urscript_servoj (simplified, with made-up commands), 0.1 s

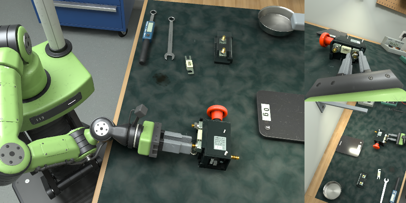R joints 29 95 54 122 -44 -42 37, 483 254 954, 71 70 -8, 65 -61 45, 24. Torso joints 226. Camera 739 -54 1672, -47 36 -80, 60 80 0
servoj([0.5137, 1.6553, 0.9418, 2.1293, -0.7665, -0.7317, 0.6460])
rq_move(191)
set_torso([0.226])

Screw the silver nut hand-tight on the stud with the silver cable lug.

servoj([0.4886, 1.6231, 0.8938, 2.1258, -0.8232, -0.7354, 0.1293])
